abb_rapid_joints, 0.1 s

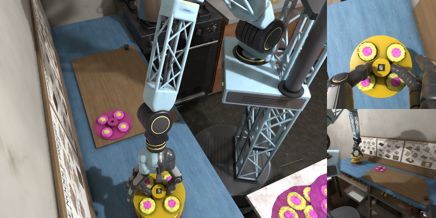R joints -44 37 15 116 22 15 22, 369 574 152, -7 33 -94, 98 21 0, 43, tips 0 -35 176, 30 94 176, 0 32 178, -30 99 175. Torso joints 585. Base. Camera 294 915 947, 11 -66 -75, -99 -15 -1
MoveAbsJ [-43.9,37.5,14.6,115.7,22.1,15.5,21.6], vmax, fine, tool0;
g_MoveTo 43.4;
Set_thumb [0.0,-34.9,175.7];
Set_index [30.3,94.1,175.9];
Set_middle [0.0,31.8,178.0];
Set_ring [-30.3,99.4,174.9];
Set_torso [585.4];
Set_base [0.0,0.0,0.0];

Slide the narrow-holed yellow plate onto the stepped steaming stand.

MoveAbsJ [-43.6,38.0,14.8,115.8,22.1,14.8,21.3], vmax, fine, tool0;
g_MoveTo 28.6;
Set_thumb [0.0,-29.0,174.1];
Set_index [30.3,94.2,175.8];
Set_middle [0.0,23.0,176.0];
Set_ring [-30.3,99.1,175.0];
